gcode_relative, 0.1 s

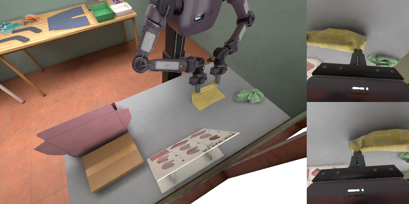R 317 -69 103, 35 0 -94, 0 100 0, 2. L 316 106 104, 34 -1 -94, 1 100 -1, 2. Base. Camera 734 -606 885, -52 23 -83, 46 88 -4

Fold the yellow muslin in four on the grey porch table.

T1 G91 G1 X5.2 Y0.5 Z-3.8 A-0.1 B-0.3 C0.0 S0.0
T2 G91 G1 X4.8 Y-0.1 Z-3.9 A0.0 B-0.3 C0.1 S0.0
